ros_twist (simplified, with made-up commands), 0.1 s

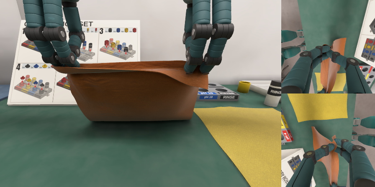R 415 -85 977, 0 0 -100, -100 4 0, 0, tips 0 7 140, 12 21 146, -12 20 145. L 414 115 978, 0 1 -100, 100 -4 0, 0, tips 0 4 141, 12 -3 144, -12 -4 145. Base. Head 0 20. Camera 196 0 1004, 94 0 -34, 0 -100 0

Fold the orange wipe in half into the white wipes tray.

right_twist: {linear: {x: 0.017, y: -0.011, z: 0.121}, angular: {x: 0.00, y: 0.00, z: 0.00}}
right_gripper: {position: 0.000}
right_thumb: {thumb_x: 0.000, thumb_y: 0.000, thumb_z: 0.000}
right_index: {index_x: 0.000, index_y: 0.000, index_z: 0.000}
right_middle: {middle_x: 0.000, middle_y: 0.000, middle_z: 0.000}
left_twist: {linear: {x: 0.013, y: -0.008, z: 0.131}, angular: {x: -0.01, y: 0.00, z: 0.09}}
left_gripper: {position: 0.000}
left_thumb: {thumb_x: 0.000, thumb_y: 0.000, thumb_z: 0.000}
left_index: {index_x: 0.000, index_y: 0.000, index_z: 0.000}
left_middle: {middle_x: 0.000, middle_y: 0.000, middle_z: 0.000}
cmd_vel: {linear: {x: 0.000, y: 0.000}, angular: {z: 0.00}}
head: {pan: 0.00, tilt: 0.00}
